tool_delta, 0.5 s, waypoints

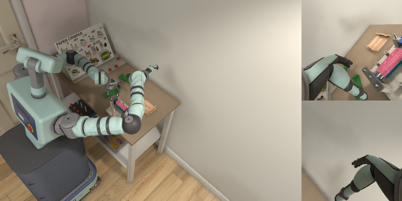R 101 1050 1043, 28 88 39, 51 -48 72, 81, tips 13 -10 103, 18 89 104, 3 90 105. L -131 1211 1039, -4 100 3, -70 0 -72, 80, tips 12 7 104, 20 -86 105, 6 -86 105. Base. Camera 1363, 7 78 62, 100 -9 0

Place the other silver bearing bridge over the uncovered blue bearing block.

R501501500500500500500i500500500 L338425421483500521499t500500500i500499500m500500500 B500500500
